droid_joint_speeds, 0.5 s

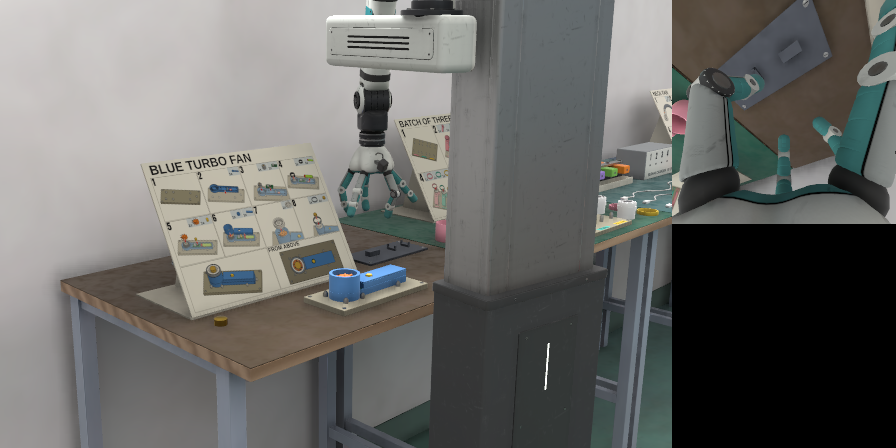R joints 20 67 101 0 13 -32, 493 -161 100, -1 0 -100, 98 19 -1, 82, tips 0 -49 146, 113 -37 129, 28 40 147, -29 40 147, -113 -37 129. Torso joints 969. Base. Camera -951 1024 518, 78 -58 -24, -60 -80 1

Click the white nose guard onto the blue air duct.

[-0.30, 0.26, -0.62, 0.00, 0.35, 0.35, 0.48, 0.000, 0.000, 0.000, 0.000, 0.000, 0.000, 0.000, 0.000, 0.000, 0.000, 0.000, 0.000, 0.000, 0.000, 0.000, 0.000, 0.000, 0.000, 0.000]
